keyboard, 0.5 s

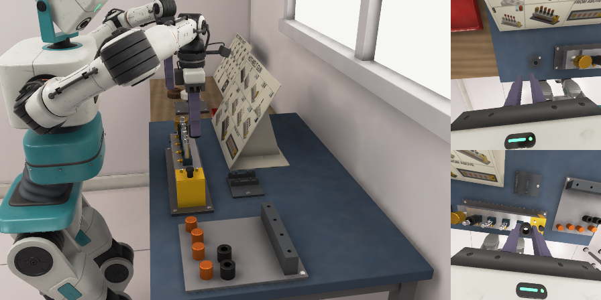R -83 438 1065, 0 100 -1, 16 -1 -99, 31. L -197 448 1488, 0 100 0, 24 0 -97, 21. Base. Camera 627, 0 43 90, 100 1 0

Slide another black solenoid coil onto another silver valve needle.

R> a38 r6 w113 x31
